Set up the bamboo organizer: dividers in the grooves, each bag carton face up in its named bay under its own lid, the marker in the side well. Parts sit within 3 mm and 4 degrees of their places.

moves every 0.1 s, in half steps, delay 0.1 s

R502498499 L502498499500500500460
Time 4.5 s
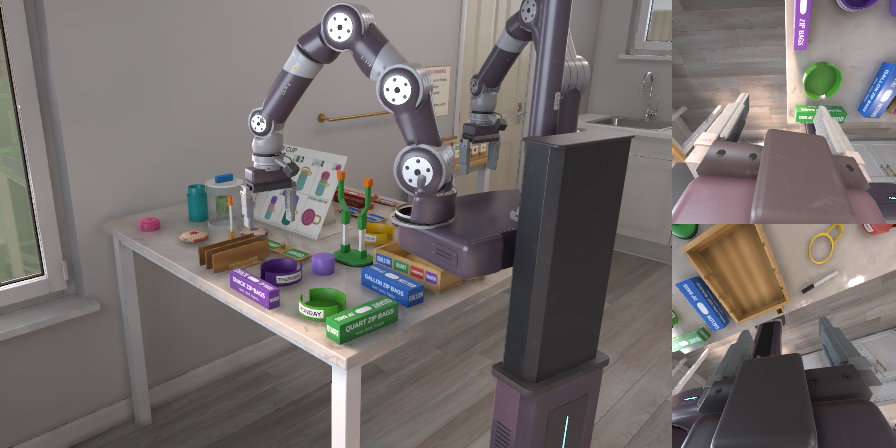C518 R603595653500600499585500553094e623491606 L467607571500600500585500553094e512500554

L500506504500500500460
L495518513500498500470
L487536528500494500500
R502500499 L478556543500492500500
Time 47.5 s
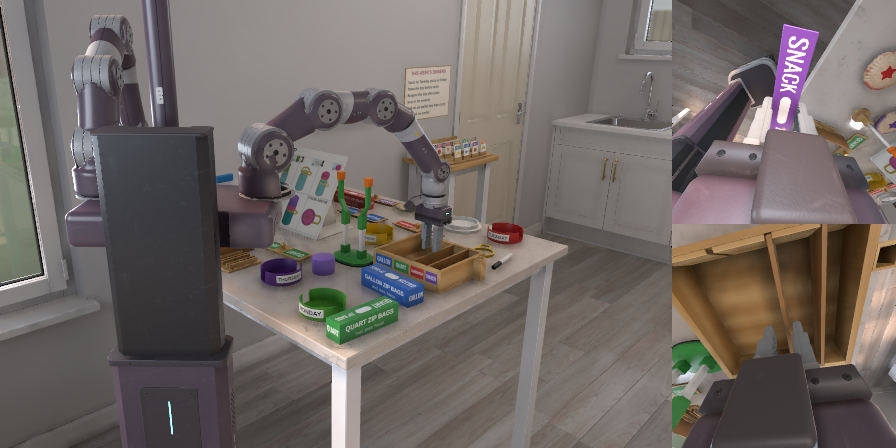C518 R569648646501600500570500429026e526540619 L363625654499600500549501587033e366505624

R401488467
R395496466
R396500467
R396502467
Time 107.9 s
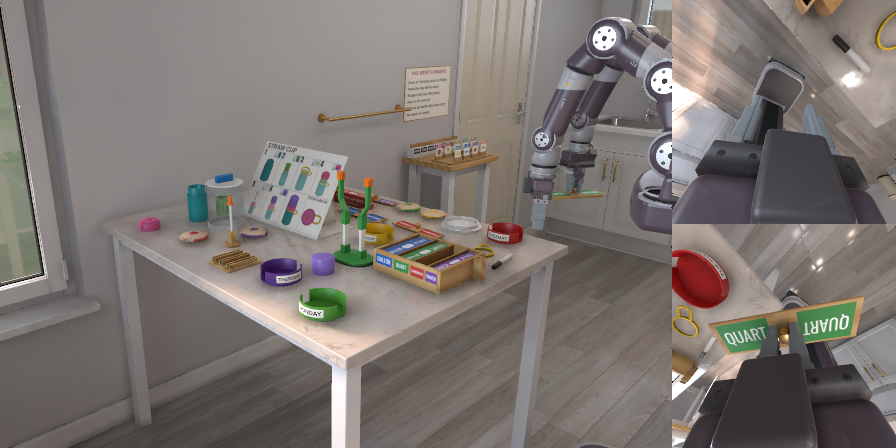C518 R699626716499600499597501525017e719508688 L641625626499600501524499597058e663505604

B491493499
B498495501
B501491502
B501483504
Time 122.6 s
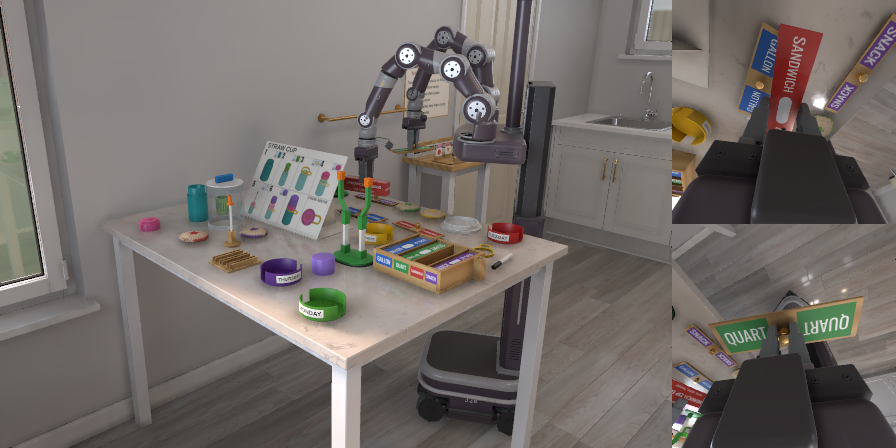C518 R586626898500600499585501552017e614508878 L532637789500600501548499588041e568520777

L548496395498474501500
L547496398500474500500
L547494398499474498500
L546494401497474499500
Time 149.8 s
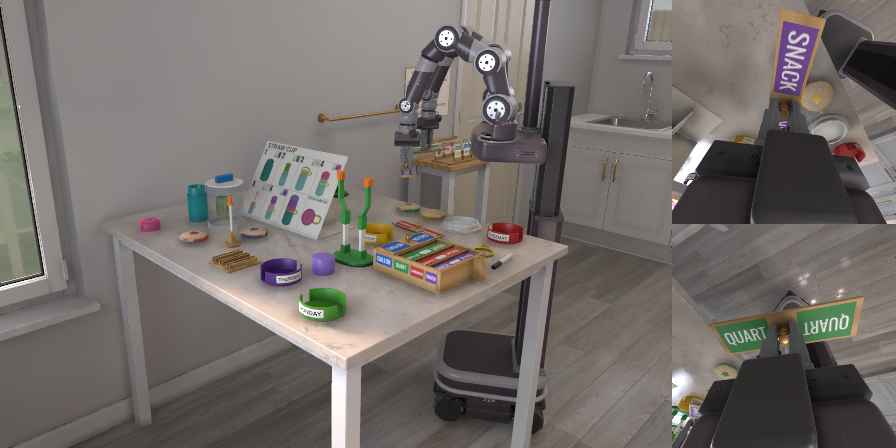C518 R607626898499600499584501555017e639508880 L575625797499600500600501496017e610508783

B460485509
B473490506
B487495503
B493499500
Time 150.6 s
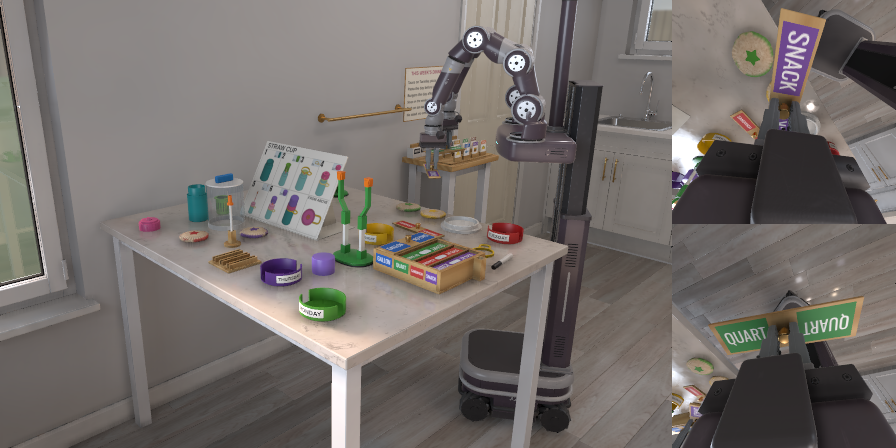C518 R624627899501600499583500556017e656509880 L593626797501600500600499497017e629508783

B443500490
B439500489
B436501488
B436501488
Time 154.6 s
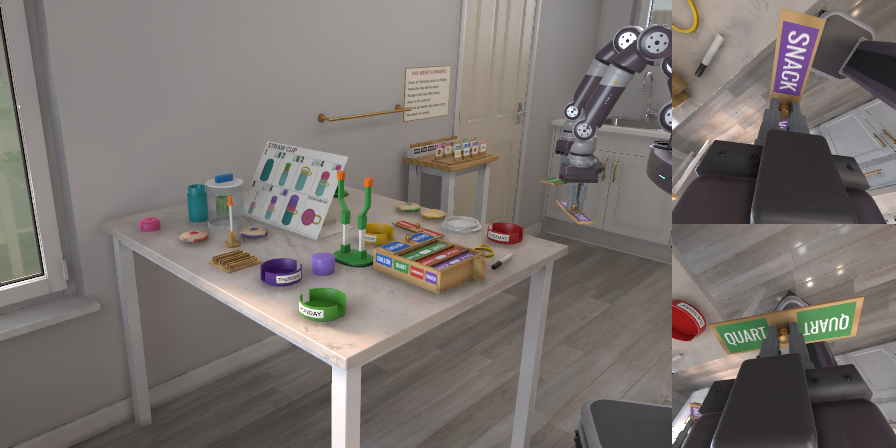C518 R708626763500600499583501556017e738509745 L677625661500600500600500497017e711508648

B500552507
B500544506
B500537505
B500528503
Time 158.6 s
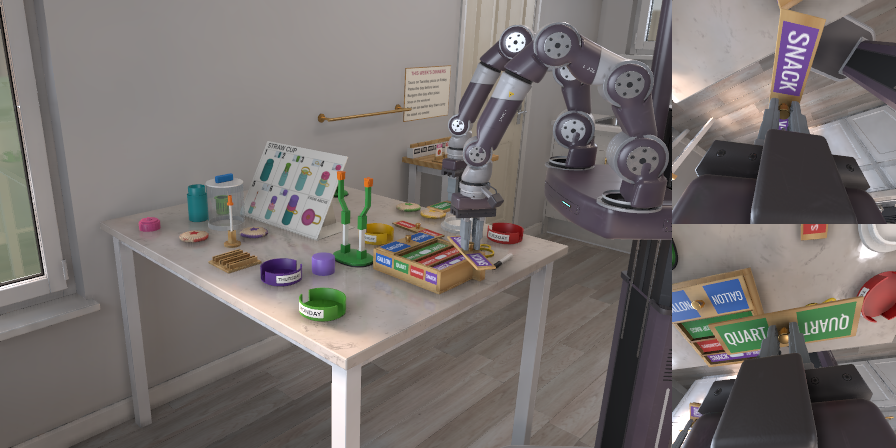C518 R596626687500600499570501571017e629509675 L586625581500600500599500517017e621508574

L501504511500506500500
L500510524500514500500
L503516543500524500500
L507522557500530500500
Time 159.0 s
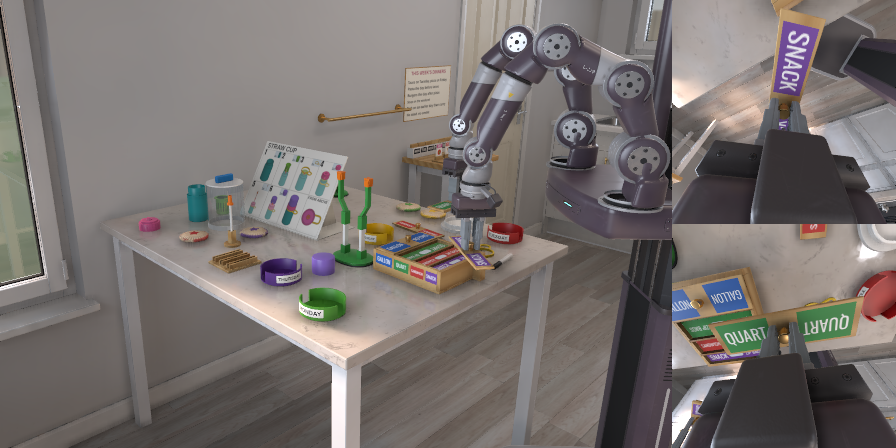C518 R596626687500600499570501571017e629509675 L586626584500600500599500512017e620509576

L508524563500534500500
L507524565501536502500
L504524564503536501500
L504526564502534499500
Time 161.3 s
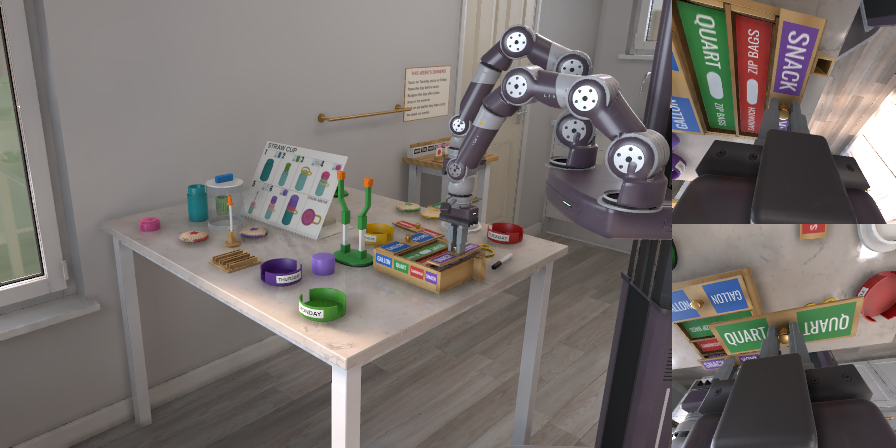C518 R596626687500600499570501571017e629509675 L587647633500600499571499429017e617532609

L502510499
L501510497
L503508496
L503506496
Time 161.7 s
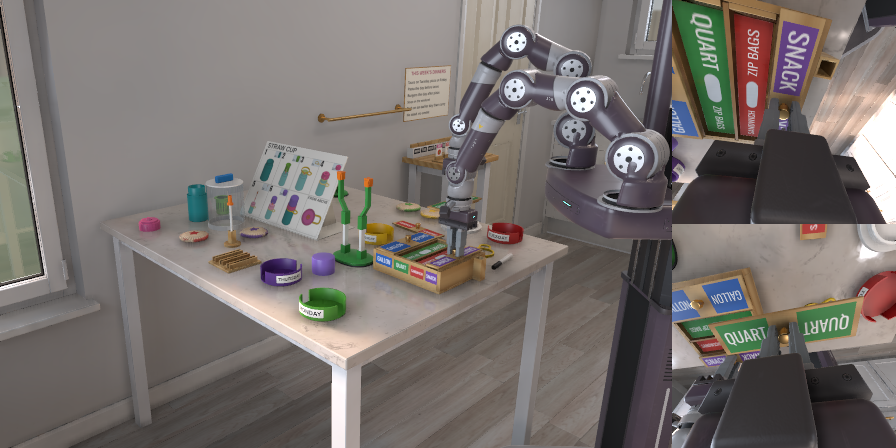C518 R596626687500600499570501571017e629509675 L587650633500600499571499429017e616534610

L504504498
hold
L502500499
hold
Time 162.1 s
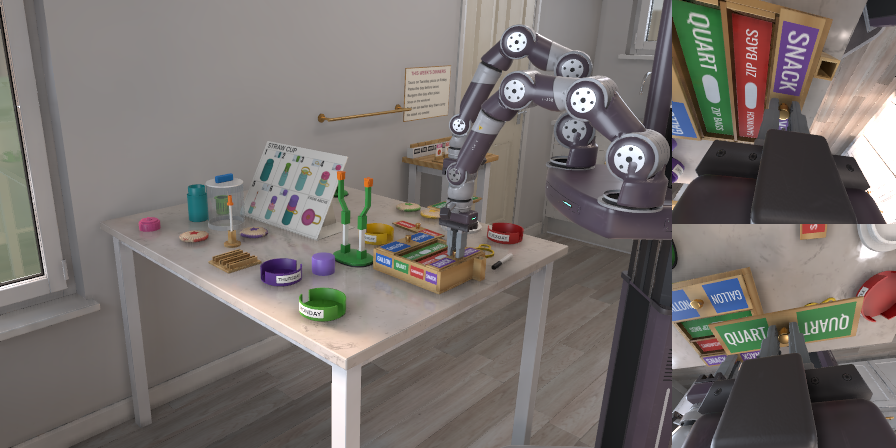C518 R596626687500600499570501571017e629509675 L587650633500600499571499429017e616535610

L502498499
hold
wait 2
R494502487 L501498497501500502517
R485508474
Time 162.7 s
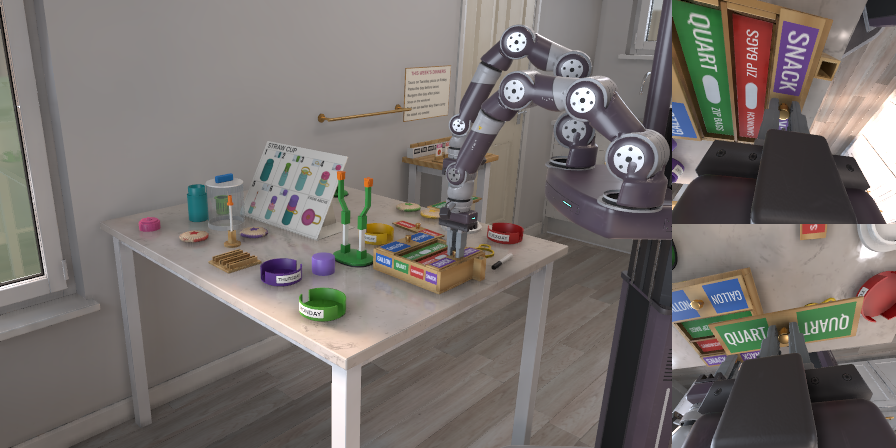C518 R596626687500600499570501571017e629509675 L587650634500600499571499429017e616535610

R471516456 L501498497500500500500
R457522438
R448526427 L501486497
R445528422 L506472493504500498500
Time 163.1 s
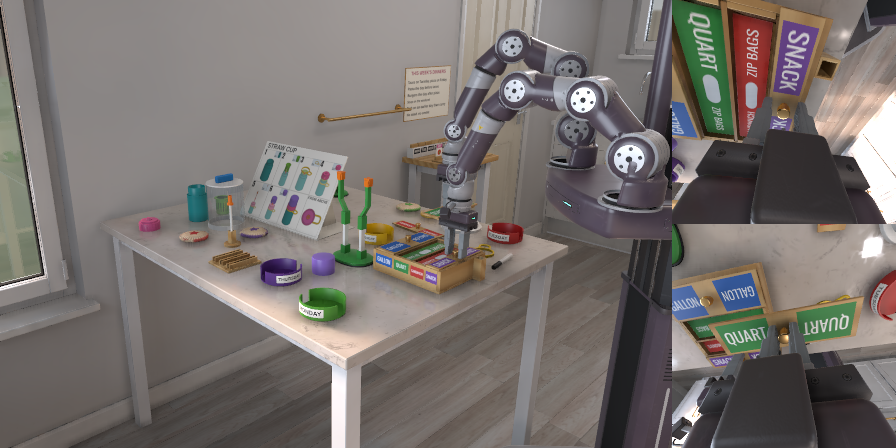C518 R589631677500600500570500571017e621514668 L587650633500600499571499429034e617534609

R444530418499502503500 L521462470510496493497
R446532419 L537458443517492485497
R449534425 L545460423524490480500
R455536433 L551468416525490479500
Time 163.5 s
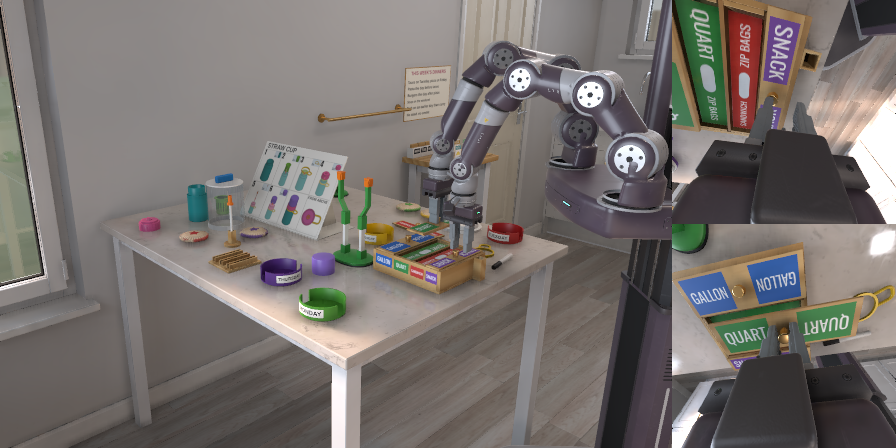C518 R578637662500600500571500570017e614520661 L591643628505600506573501431031e617526603

R470536455 L550472419525490477500
R484534475 L548474424523490478500
R496524491 L540478439518492483500
R499514498 L533484453513494485500
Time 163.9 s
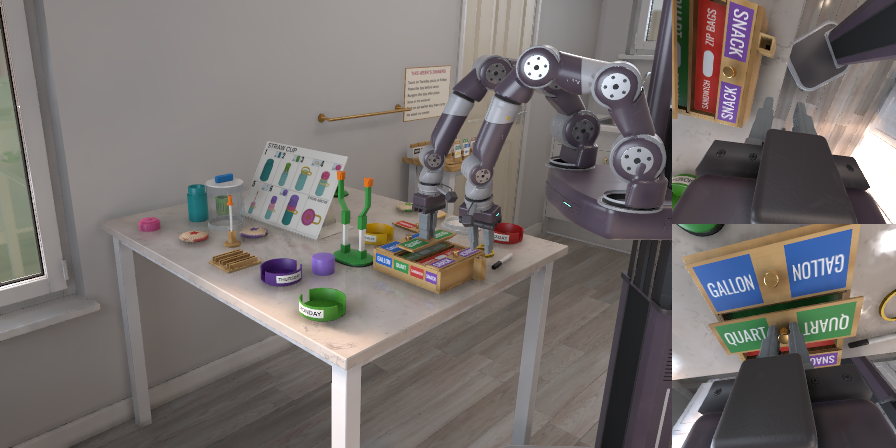C518 R571646652500600500571500571017e607528655 L601637611518595525578502437031e618519585

L521490470508496489500
L512494483504498494500
L507496492
R503498501
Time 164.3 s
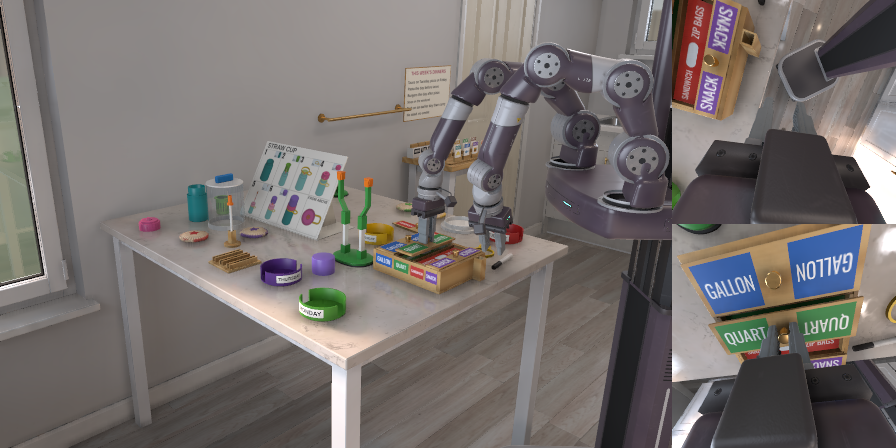C518 R571648652499600500571501570017e606530655 L606635603524591533580500440031e618518578

hold
hold
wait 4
R501498502
hold
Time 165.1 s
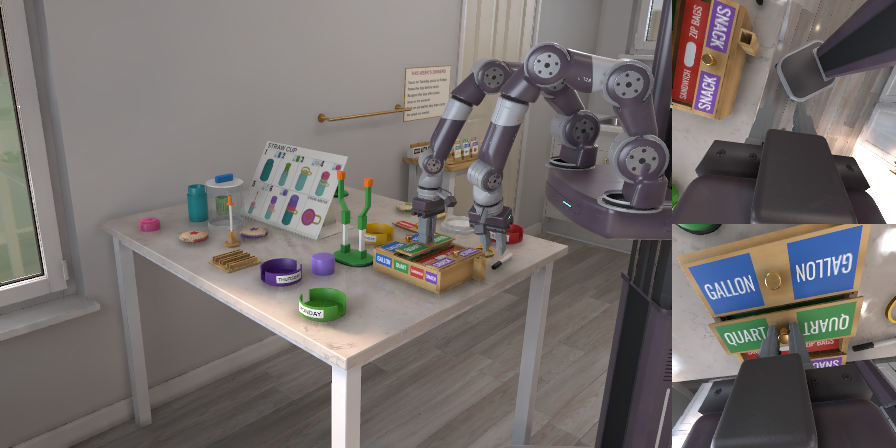C518 R571648652499600500571501570017e606530655 L606634603524591533580500440031e618518578

hold
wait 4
R502500499
R502504499500502500500
R502508499
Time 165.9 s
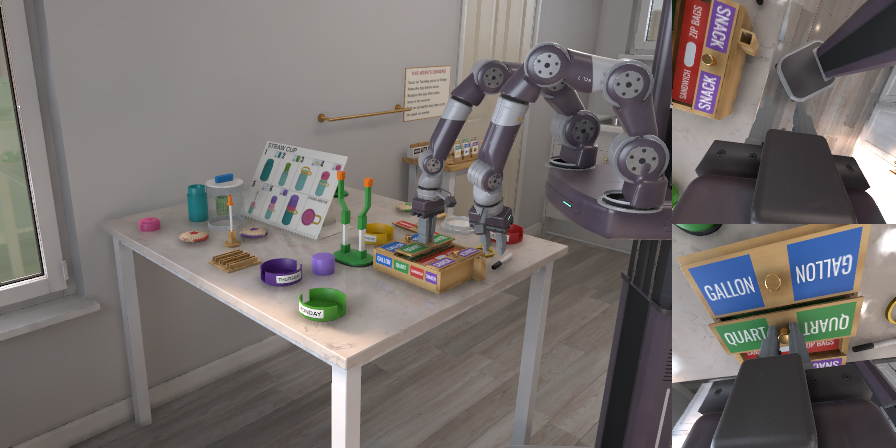C518 R571648652499600500571501570017e606531655 L606634603524591533580500440031e618518578

R502508499
R502508499
R503510501
R503508501
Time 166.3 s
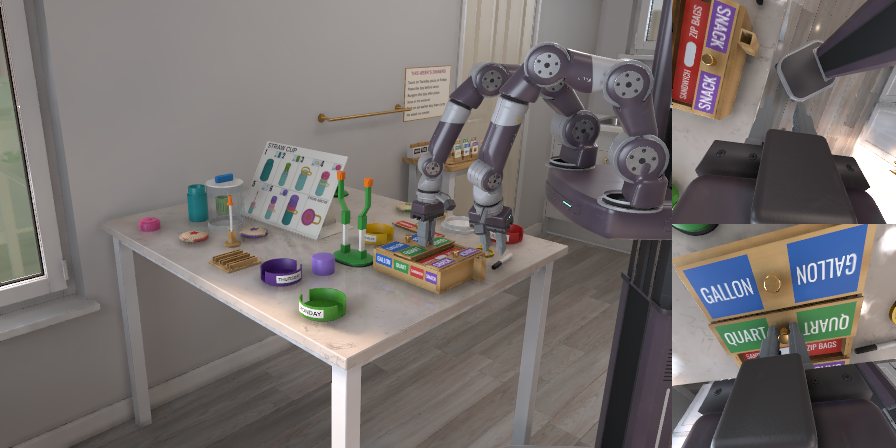C518 R570650652500600500572500570017e605532655 L606634603524591533580500440031e618518578

hold
R502500499
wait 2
R502500499500500500517
hold
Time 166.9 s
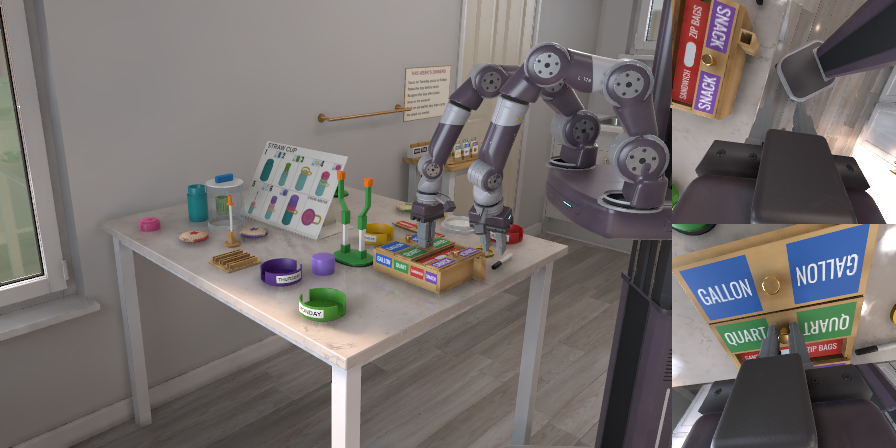C518 R571651652500600500572500570024e605533655 L606634603524591533580500440031e618518578

hold
hold
R502492499
R502480499
R502464508500500500504
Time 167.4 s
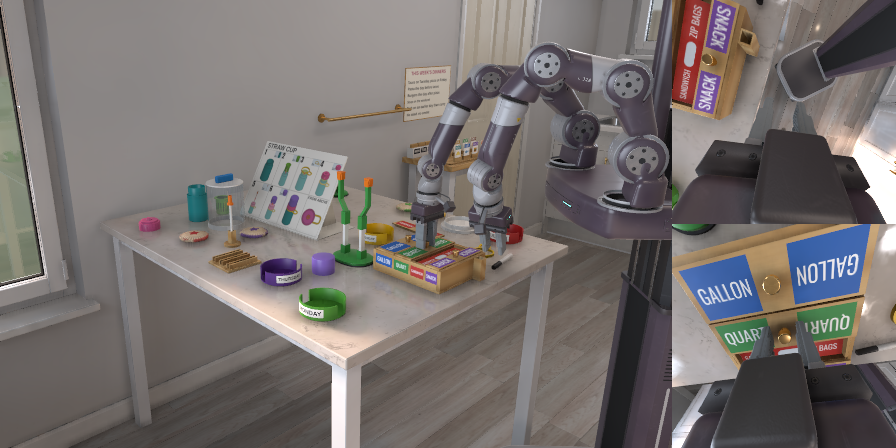C518 R570651652500600500572500570034e605533655 L606634603524591533580500440031e618518578

R505448529
R505448553500502500500
R507470581
R509494602500504500500
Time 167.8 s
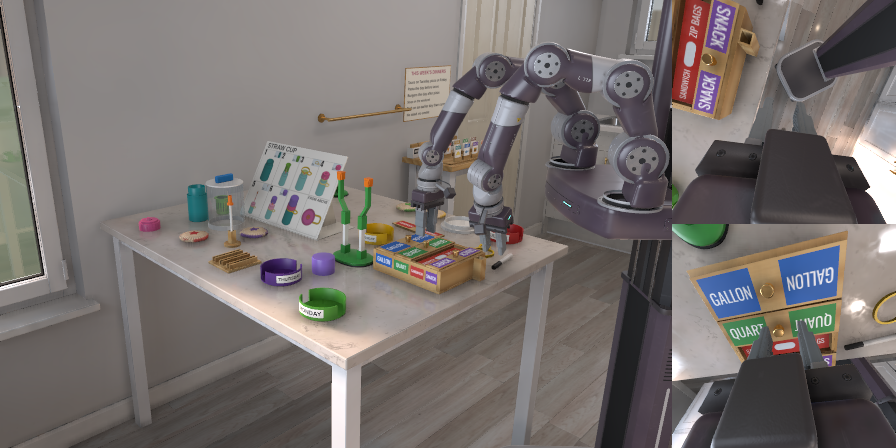C518 R571642658499600500572501569038e609526659 L606634603524591533580500440031e618518578

R507508609502504499500
R507510609502504499500
R508510607
R508512607502504499500
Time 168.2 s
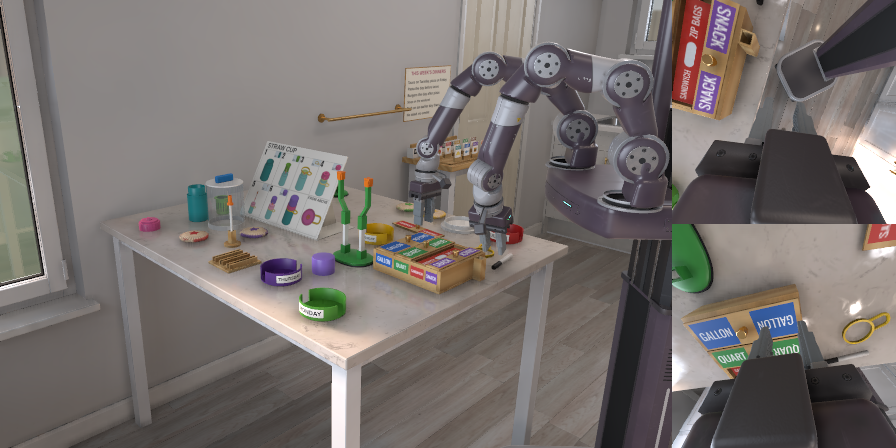C518 R571642680500600499574501568038e610526673 L606634603524591533580500440031e618518578

R508510607
R508510607502502499500
R508512607503504501500
R508512607503504501500
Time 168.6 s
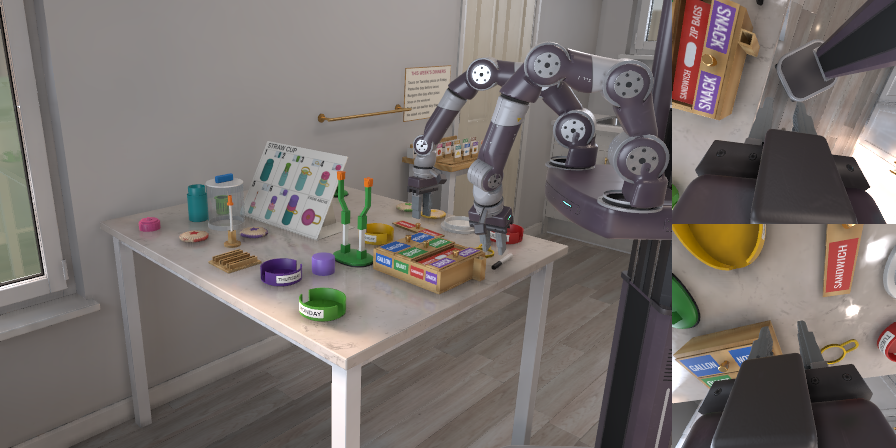C518 R573645706500600499575501566038e611533690 L606634603524591533580500440031e618518578

R507510609
R508512605502504499500
R509516598
R508522582
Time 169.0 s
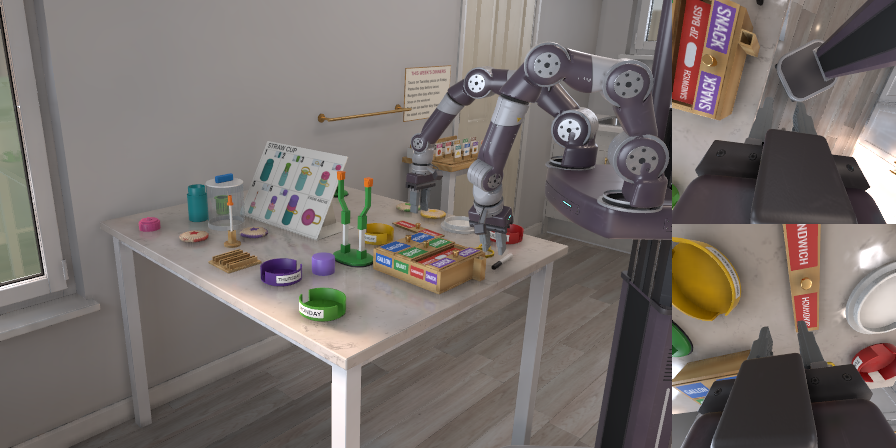C518 R574648729500600499577501564038e613541703 L606634603524591533580500440031e618518578

R505528557503502501500
R504530531
R502522510
R503512501
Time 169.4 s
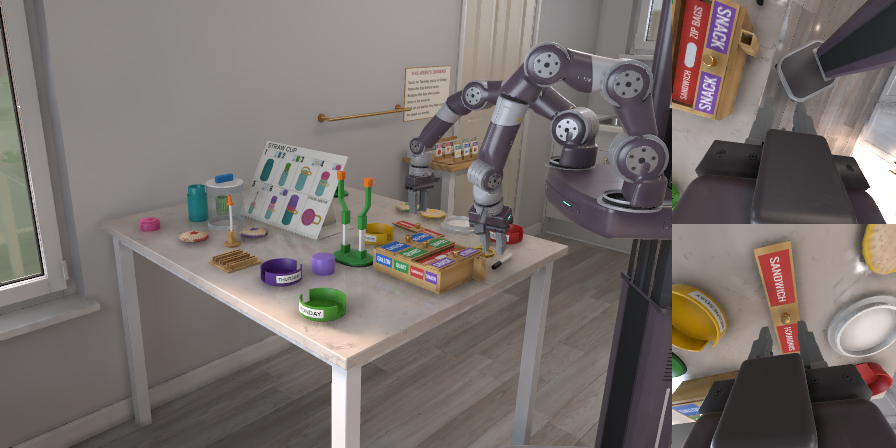C518 R574654740500600499578501563038e613549708 L606634603524591532580500440031e618518578

R501504497
hold
hold
hold
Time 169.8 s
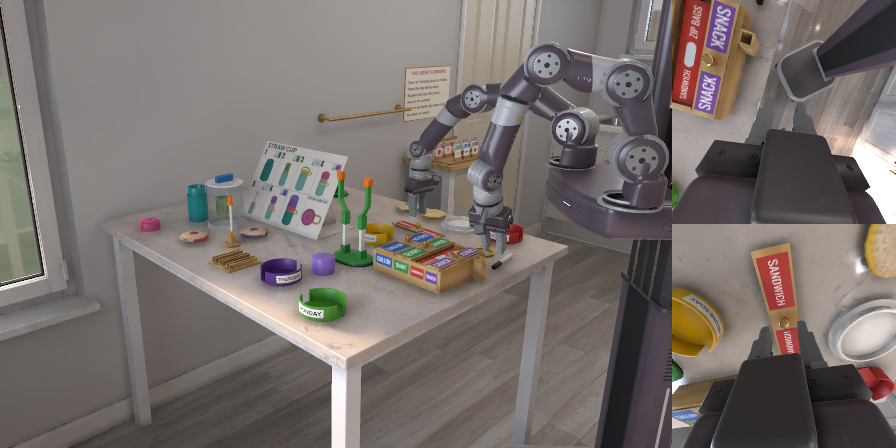C518 R574655740500600500578500563038e613550708 L606634603524591532580500440031e618518578

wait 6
R504512494
R505528491502500499500
R506540493
R502544495
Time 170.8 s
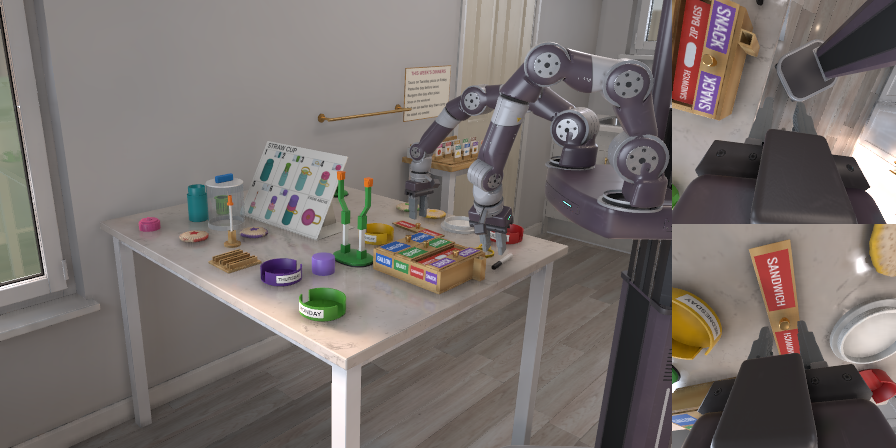C518 R575659739500600500578500563038e613552708 L606634603524591532580500440031e618518578

R503534496
R502518499
hold
R503498496
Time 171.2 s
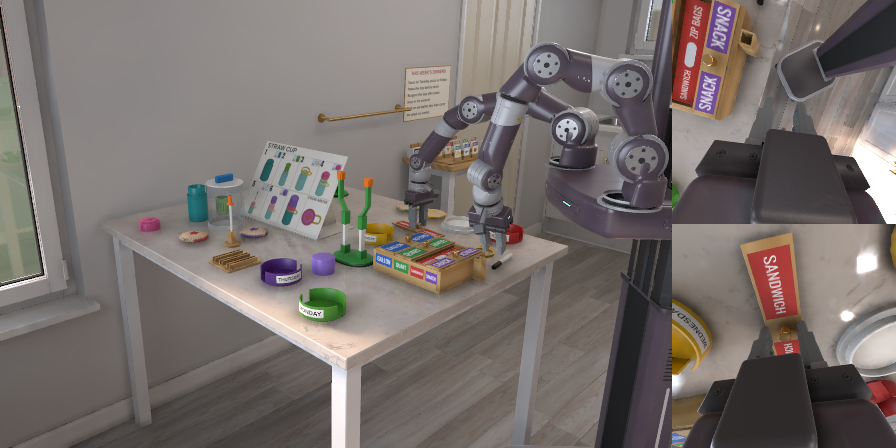C518 R575667739501600500578499563038e612559708 L606634603524591532580500440031e618518578

R503496496501500502473
hold
R502498499500500500500
hold
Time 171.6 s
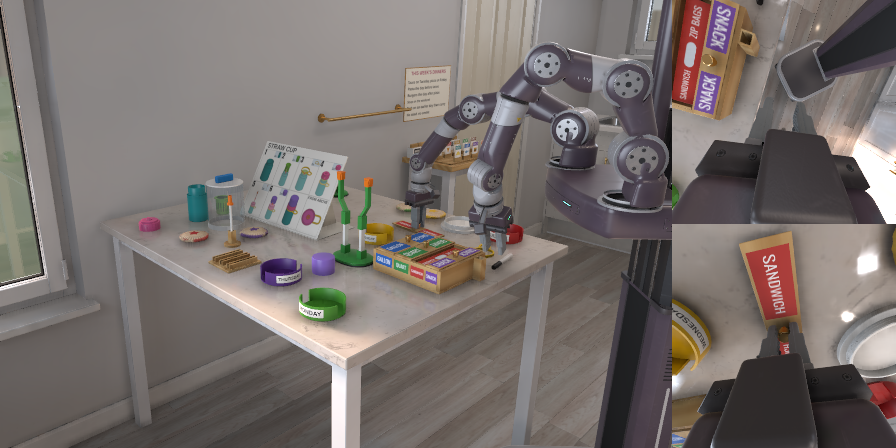C518 R575666739500600500578500563017e612558708 L606634603524591532580500440031e618518578

hold
R501498497500500500494
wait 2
R501484497
R501466497
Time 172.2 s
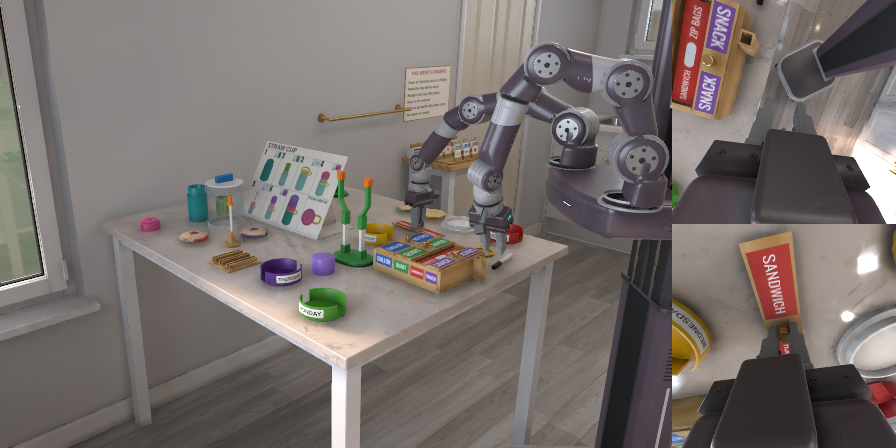C518 R575666739500600500578500563017e612559708 L606634603524591532580500440031e618518578

R503440496
R503416492500504500500
R505406473500512500500
R506410451500520500500
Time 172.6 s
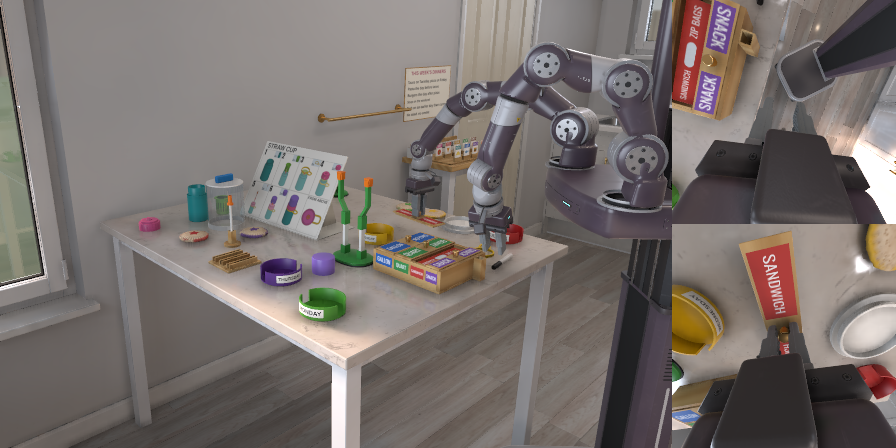C518 R575652738500600501579500561017e613548707 L606634603525591532580500440031e618518578

R505428431499528498500
R504442419497534499500
R505452413497536499500
R505454413497536499500
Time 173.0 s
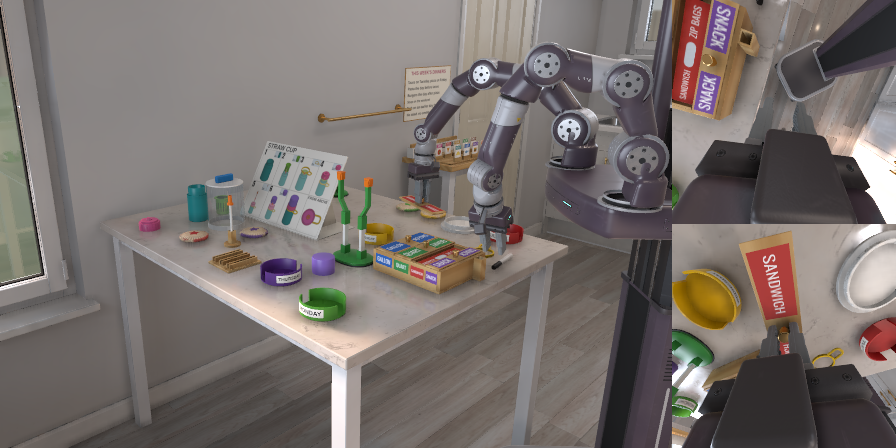C518 R576637721500600501592500540017e616528695 L606634603525591532580500440031e618518578

R505454413498536501500
R506456415500536500500
R507456412499536498500
R505460413497536499500
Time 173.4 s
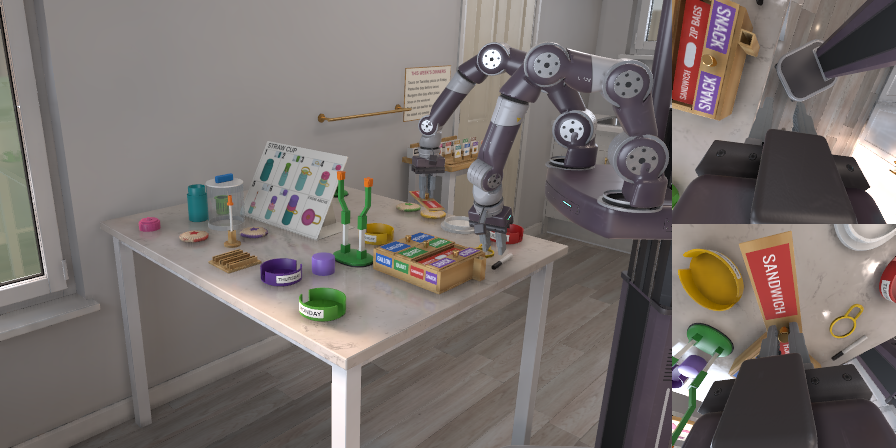C518 R577628703500600501599499514017e618518683 L606634603525591532580500440031e618518578

R505470413498536501500
R505482413498536501500
R505500413497536499500
R505514413497538499500
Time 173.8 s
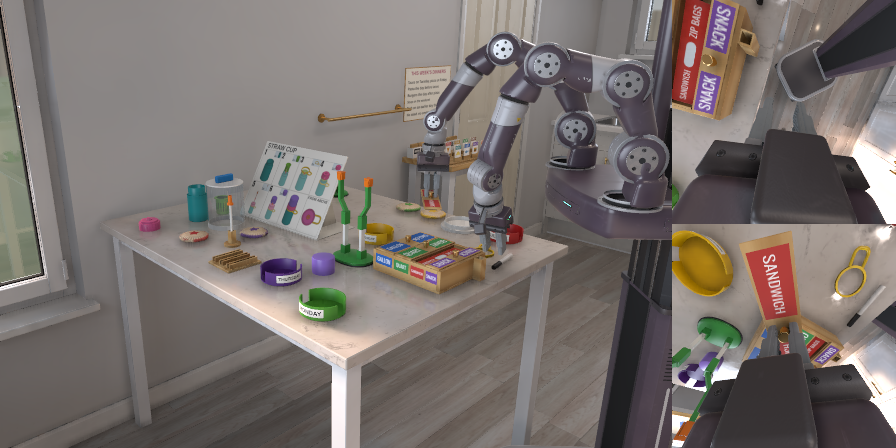C518 R578624687500600501600500490017e620513675 L606634603524591532580500440031e618518578

R505524413498536501500
R505530413498536501500
R505532413498536501500
R505532413498536501500
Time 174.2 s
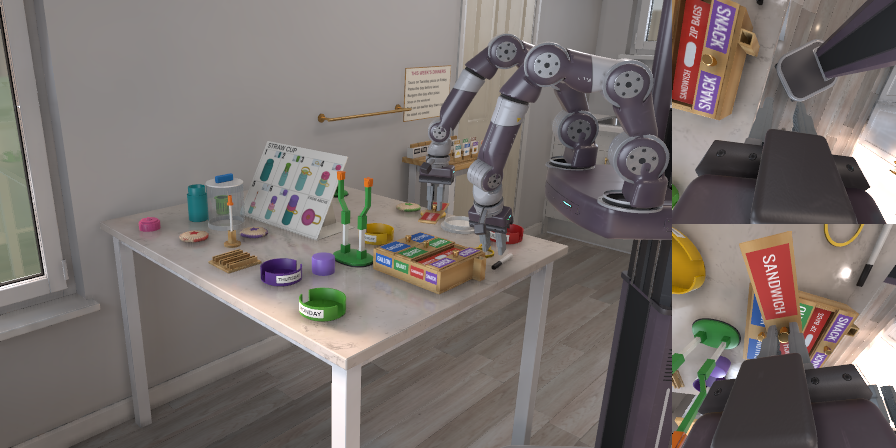C518 R579631667501600500592499461017e617515664 L606634603524591532580500440031e618518578

R505534413498538501500
R506534415498536501500
R506536415498536501500
R503536423498532501500
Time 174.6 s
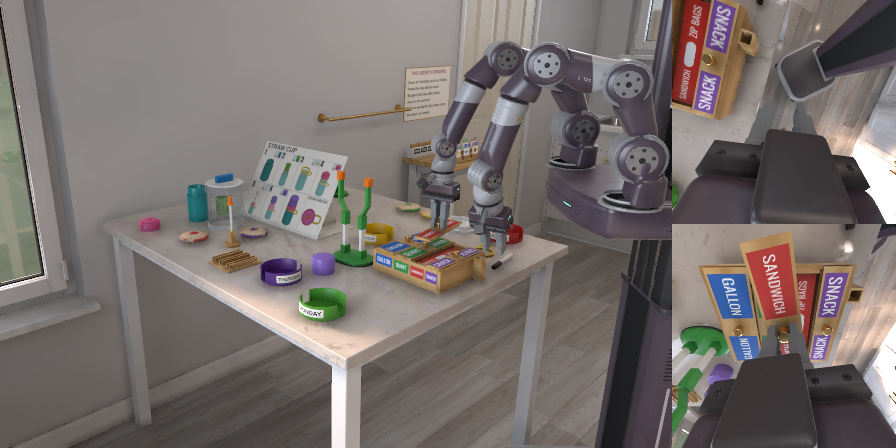C518 R580638651501600500580500440017e614519656 L606634603524591532580500440031e618518578

R504540447498522501500
R503540470498512501500
R503528488
R503516496
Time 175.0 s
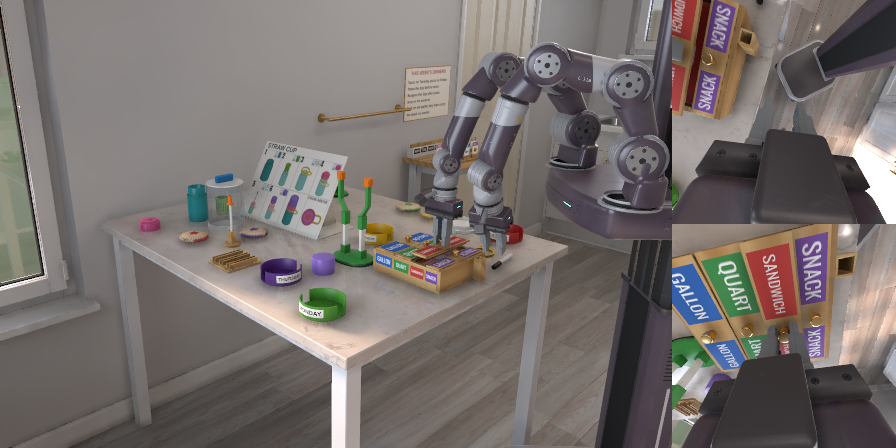C518 R580647641501600500571499429017e610526648 L606634603524591533580500440031e618518578

hold
hold
hold
hold
hold
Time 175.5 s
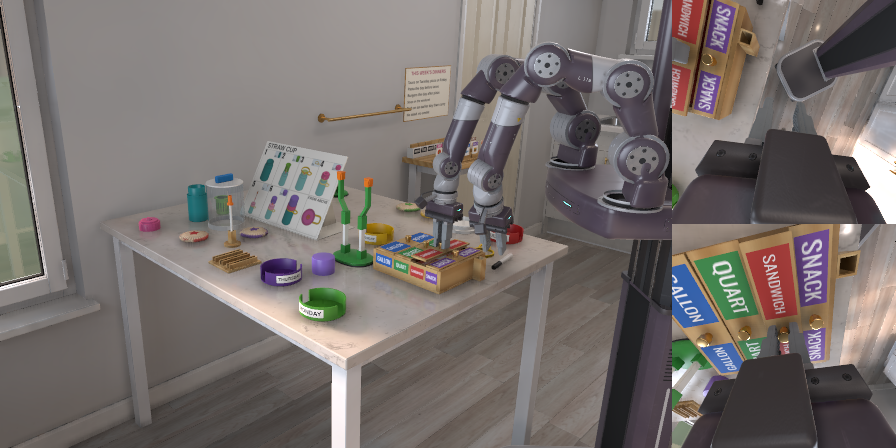C518 R580647641500600499571499429017e610527647 L606634603524591533580500440031e618518578

R501500502
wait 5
R503498501
hold
hold
hold
R503500501502500499500
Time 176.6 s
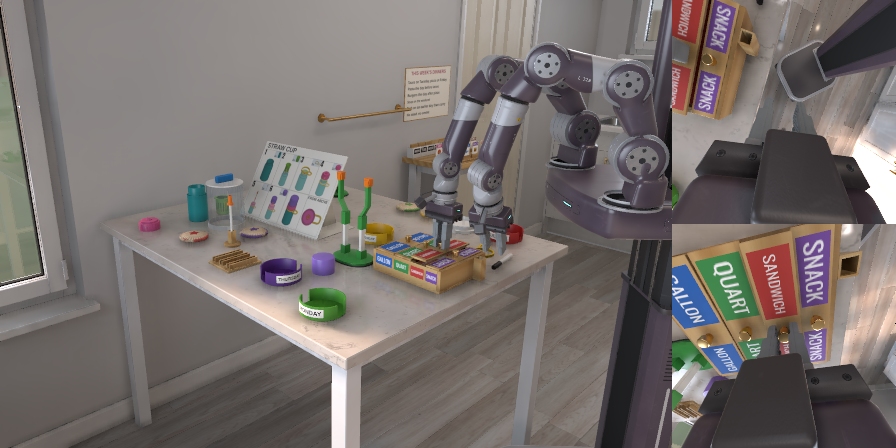C518 R580648641500600499571499429017e610527648 L606634603524591533580500440031e618518578

R504502505504502498500
R504504505504502498500
R504508503
R502510499
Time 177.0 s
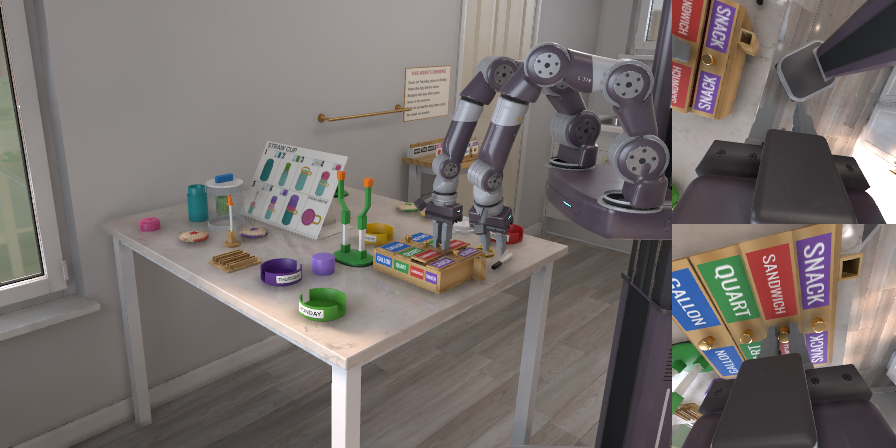C518 R581649642501600501570500429017e609528647 L606634603524591533580500440031e618518578

R502508499
R502498499
hold
hold
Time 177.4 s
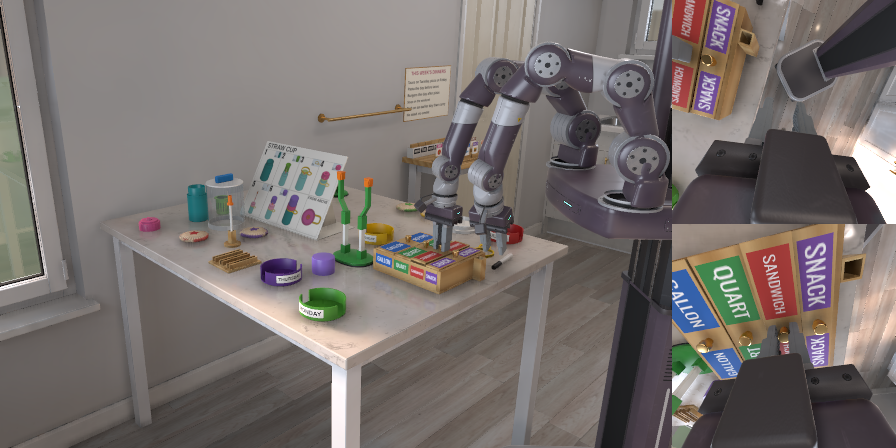C518 R581650642501600502570500429017e609529647 L606634603524591533580500440031e618518578

hold
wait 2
R503492501
R502488499
R502488499
